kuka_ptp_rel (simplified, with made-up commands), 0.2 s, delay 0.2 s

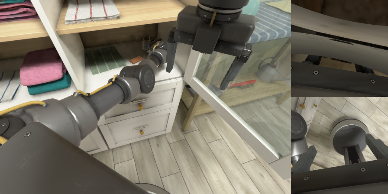R joints 154 -7 -116 98 -39 57 -152, 382 55 263, 0 0 -100, 0 -100 0, 110. L joints 67 -5 23 27 39 -9 160, 870 419 17, 73 58 -37, -62 79 0, 60. Torso joints 453. Camera 118 37 464, 58 31 -76, 48 -88 0

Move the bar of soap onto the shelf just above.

L: PTP_REL {A1 -6.07, A2 -1.33, A3 -0.43, A4 13.65, A5 -3.81, A6 -8.59, A7 -4.53}
L: GRIP(38.3)
